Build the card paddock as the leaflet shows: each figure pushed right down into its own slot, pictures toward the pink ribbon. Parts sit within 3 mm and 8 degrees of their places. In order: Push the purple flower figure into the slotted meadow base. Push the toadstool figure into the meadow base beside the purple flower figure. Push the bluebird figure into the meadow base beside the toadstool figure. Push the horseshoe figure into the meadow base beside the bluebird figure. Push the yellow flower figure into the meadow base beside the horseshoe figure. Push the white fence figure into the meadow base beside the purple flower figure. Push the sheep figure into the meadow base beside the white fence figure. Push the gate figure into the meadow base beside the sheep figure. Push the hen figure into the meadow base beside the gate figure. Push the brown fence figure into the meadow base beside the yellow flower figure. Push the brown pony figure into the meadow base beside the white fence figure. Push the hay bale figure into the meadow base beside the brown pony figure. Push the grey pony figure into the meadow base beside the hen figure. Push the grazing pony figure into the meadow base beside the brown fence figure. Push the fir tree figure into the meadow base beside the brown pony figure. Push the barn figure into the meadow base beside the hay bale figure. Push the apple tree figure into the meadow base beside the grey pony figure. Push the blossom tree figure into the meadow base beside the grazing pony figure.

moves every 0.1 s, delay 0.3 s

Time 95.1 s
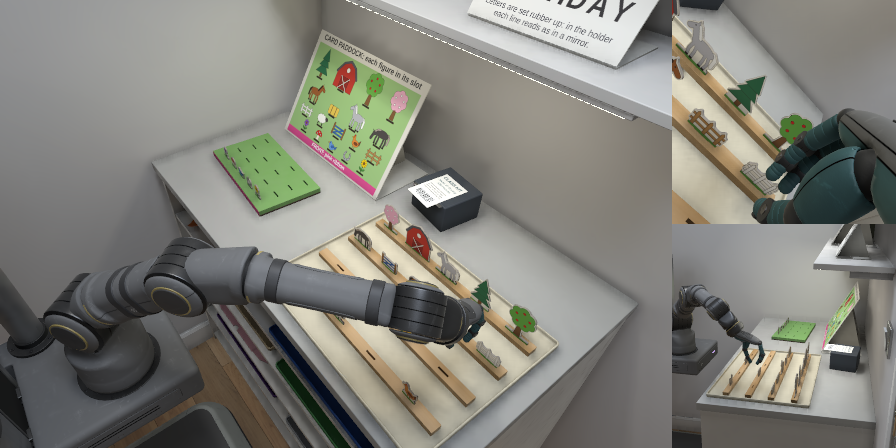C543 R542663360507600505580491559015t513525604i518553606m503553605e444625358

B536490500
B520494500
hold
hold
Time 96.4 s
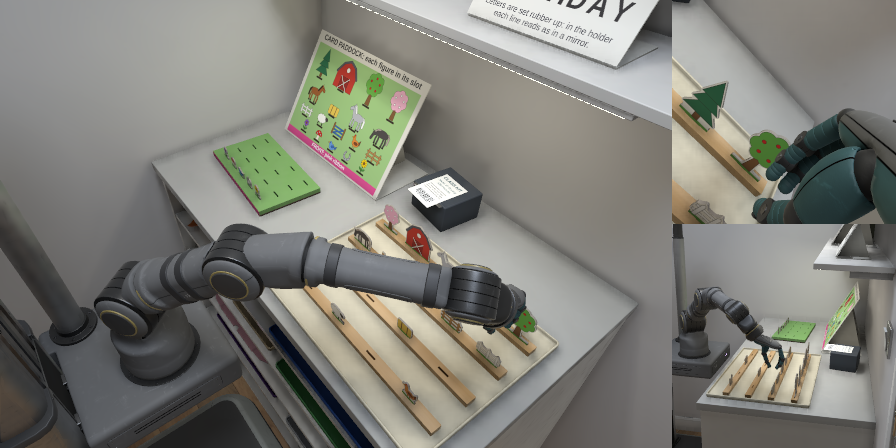C543 R560664367507600505580491559015t513525604i518553606m503553605e462624365

R500539500
R500530501
R500522500
R500512500
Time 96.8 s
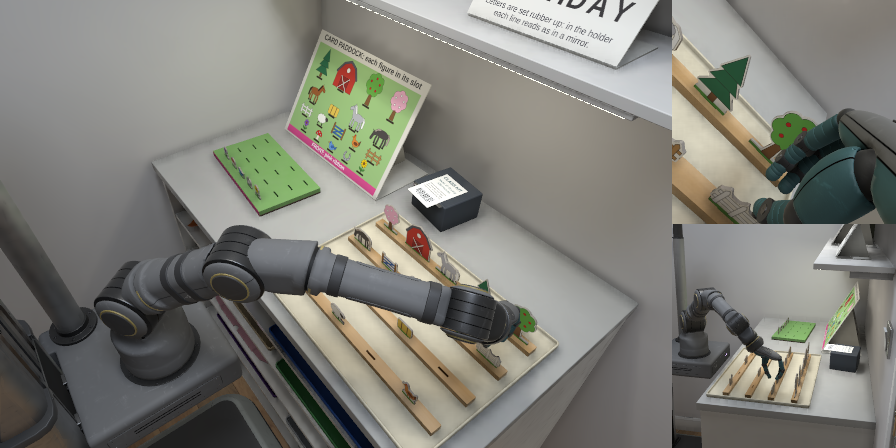C543 R560675367507600505580492559015t513525604i518553606m503553605e462625365

hold
hold
hold
Rt500501501i500496500m500497500
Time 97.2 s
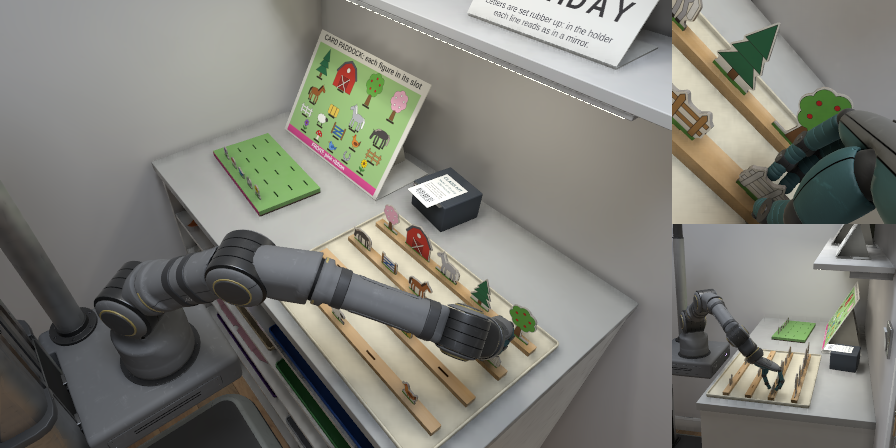C543 R560684367507600505580492559015t513525604i518553606m503553605e463626364

Rt500503501i500494500m500495500
Rt500504500i500494500m500495500
Rt500506500i500493500m500495500
Rt500506500i500494500m500495500
Rt500505500i500495499m500494500
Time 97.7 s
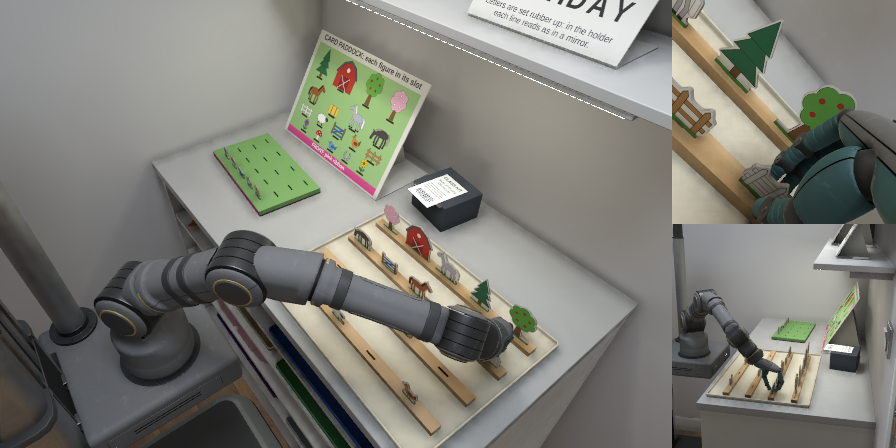C543 R560685367507600505580491559012t513526605i518550606m503550605e463626364

Rt500504500
Rt500506498i500495499m500499499
Rt501512495i499493497m500498497
Rt501516493i499490496m501497497
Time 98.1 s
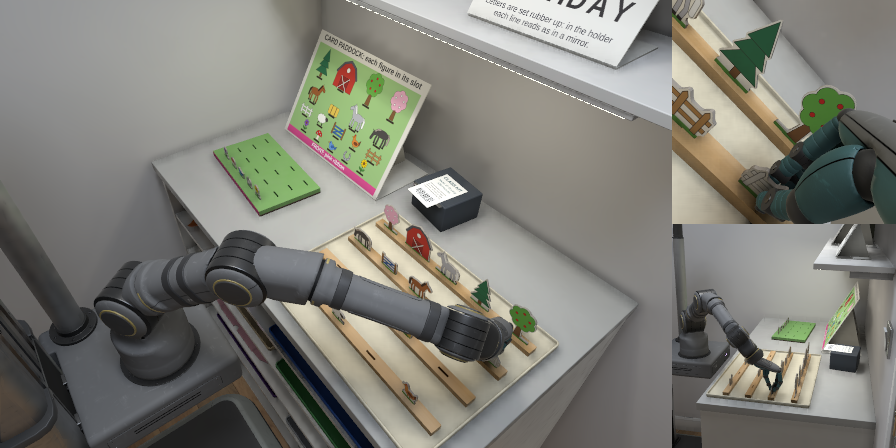C543 R560684367507600505580491559000t513531605i518544606m503544606e463626364

Rt501514494
Rt501513495
R500499500
R500496500
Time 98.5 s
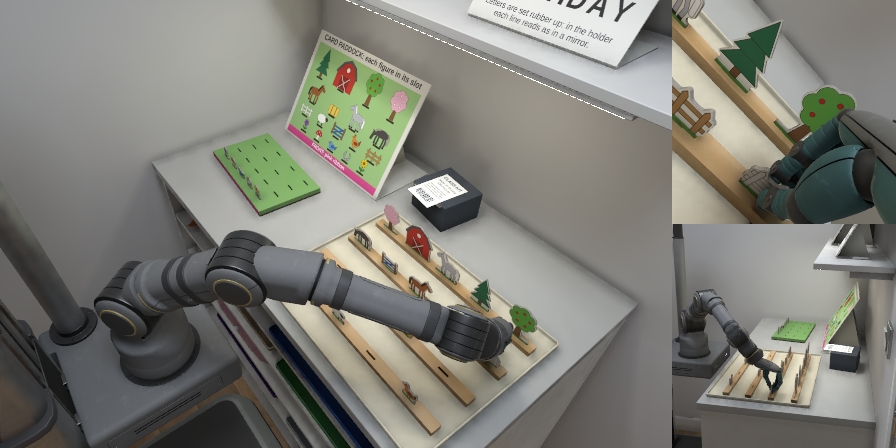C543 R560685367507600505580491559000t513533604i518543606m503544605e463626364

R500493500
R500487501
R500483501
R500483501
R500485500
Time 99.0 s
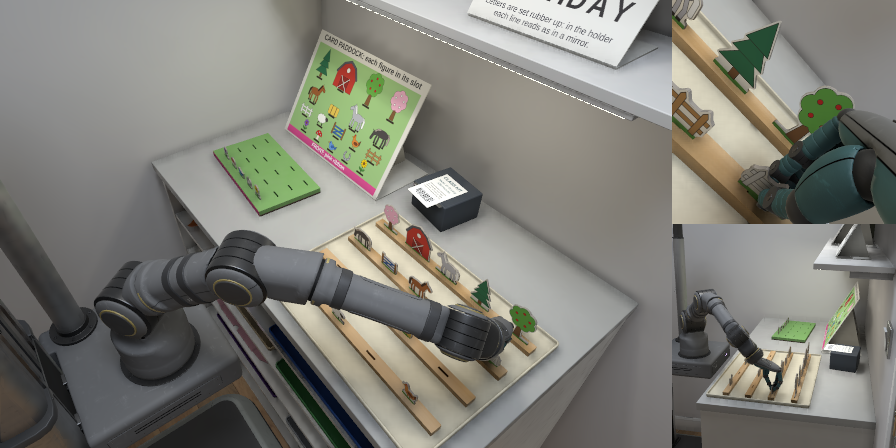C543 R560684367507600505580491559000t513533604i519543606m504544605e463626364

hold
hold
hold
hold
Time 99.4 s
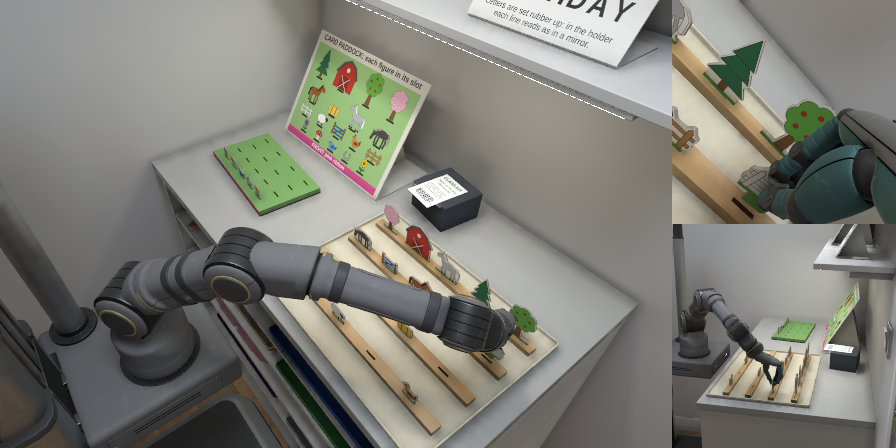C543 R560678367507600505580491559000t513533604i519543606m504545605e462625364

R498493506t502513495
R494487512
R488481525
R482479535500501500500
R477477547
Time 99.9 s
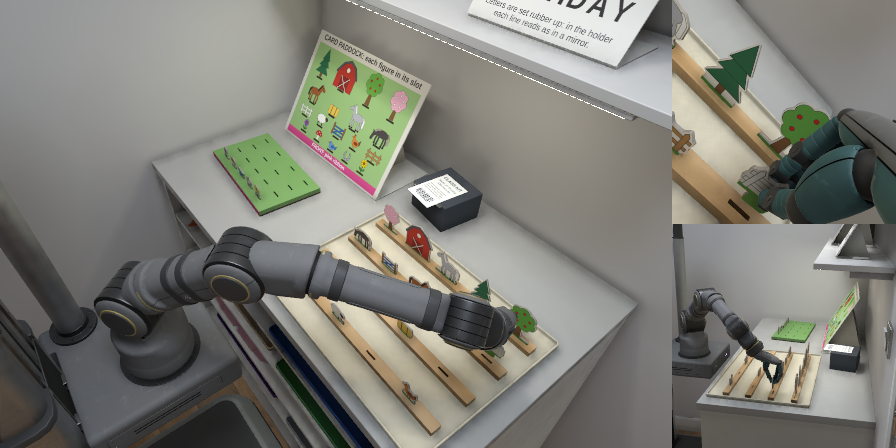C543 R560677368507600505580491559000t513533604i519543606m504545605e461624365

R474476554
R472477558500501501500
R471479560
R470482561500502501500
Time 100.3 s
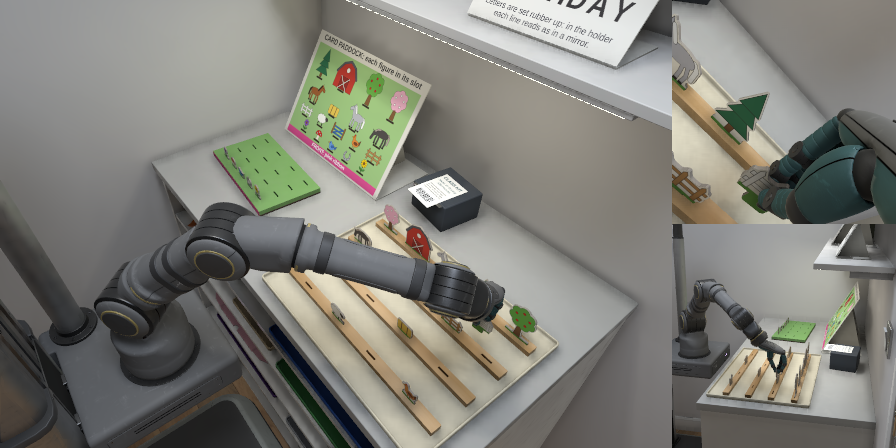C543 R555671377507600505581491559000t513533604i519543606m504545605e455616369

R470485561
R469489561
R469492562500501501500t503513495
R468495562
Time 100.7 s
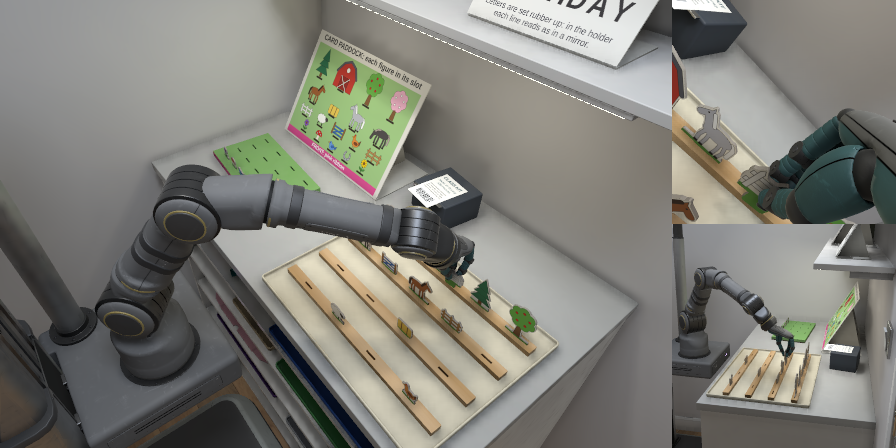C543 R545663397507600505581492557000t513533604i519543606m504545605e445606377

R468497562500502501500
R467498561
R465499560
R464500559501501500500
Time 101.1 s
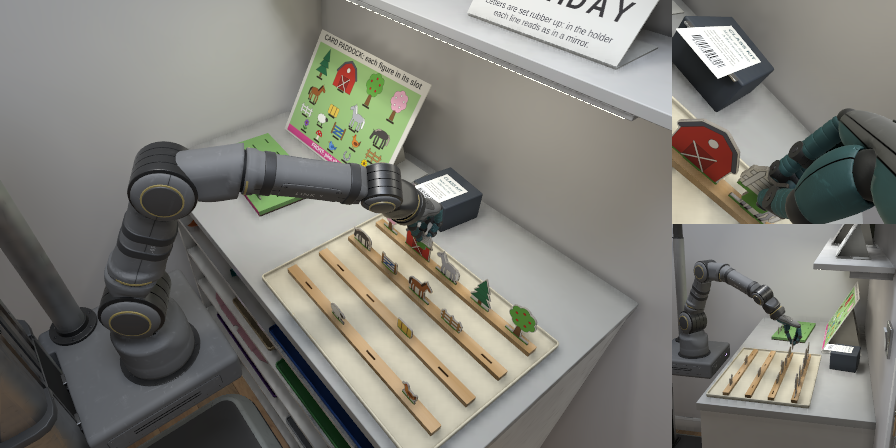C543 R532660420506600505582492556000t514533604i519543606m504545605e433601384

R463501558
R462504557501502500500
R460505557
R459506556500502501500
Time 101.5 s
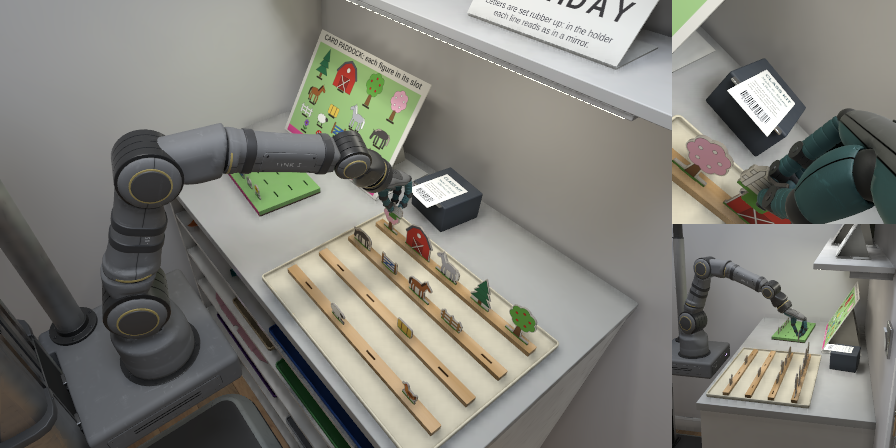C543 R521660438506600505583492555000t514533604i519543606m504545605e428600387

R458507555
R457509553
R456510552500501500500
R454510551500502500500
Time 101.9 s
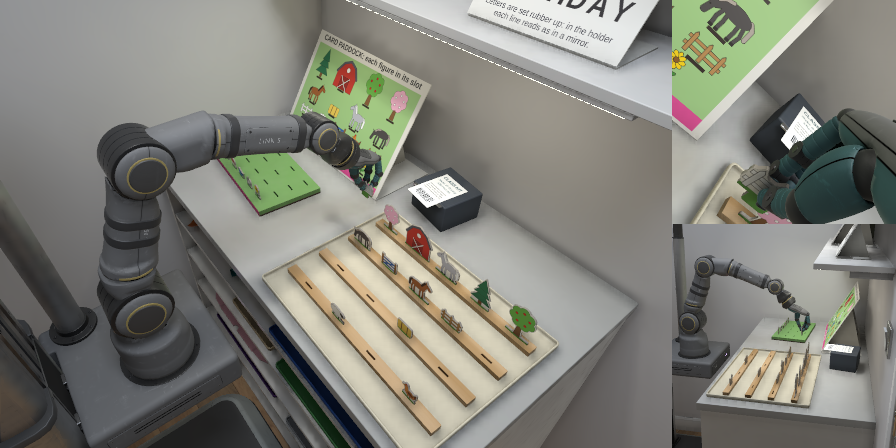C543 R507661457507600505584492553000t514533604i519543606m504545605e424599390

R453509550
R452509549501502501500
R451509547
R450510546501501500500
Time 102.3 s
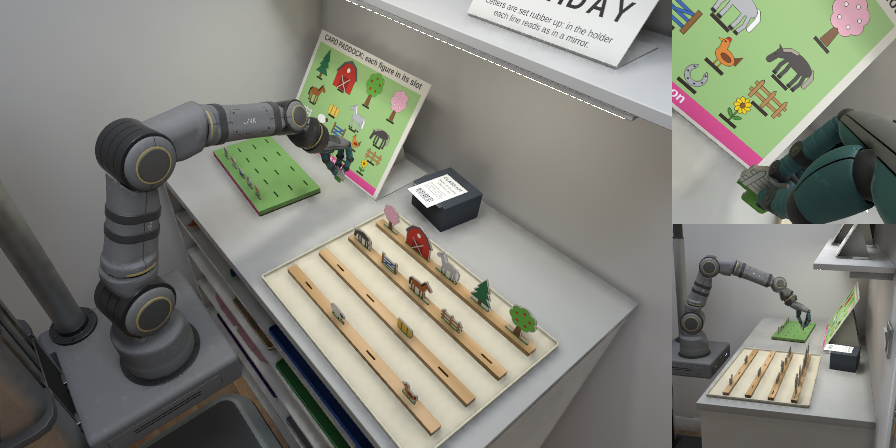C543 R490665477506600504585493552000t514533604i519543606m504545605e422600398

R449510545500501500500
R449509545500502500500
R448509545
R448509544
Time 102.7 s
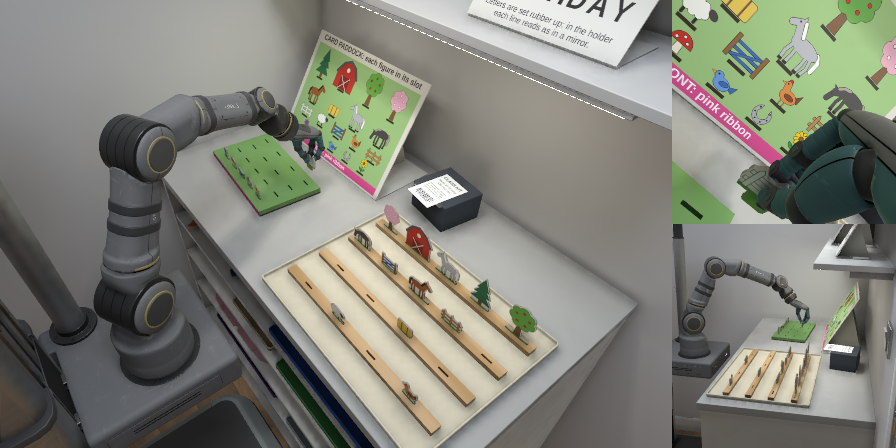C543 R475668491506600505586493551000t514533604i519543606m504545605e420602403

R448510544501501500500
R448510543501501500500
R448510543
R449509542500501501500
